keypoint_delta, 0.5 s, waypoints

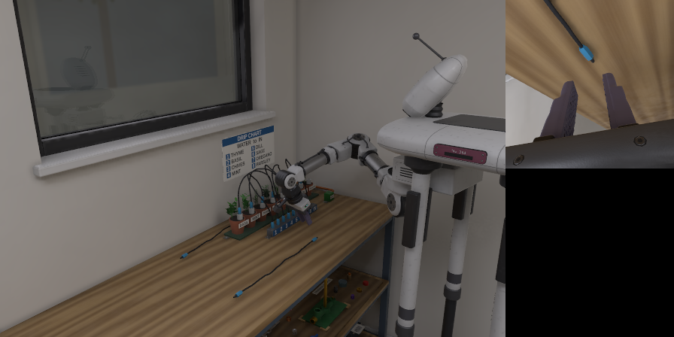R 196 694 1581, 38 88 28, -57 -1 82, 29. Base. Camera 1660, -1 28 96, 100 3 0

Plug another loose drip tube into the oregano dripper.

R515578466523457576502458557 B500500500
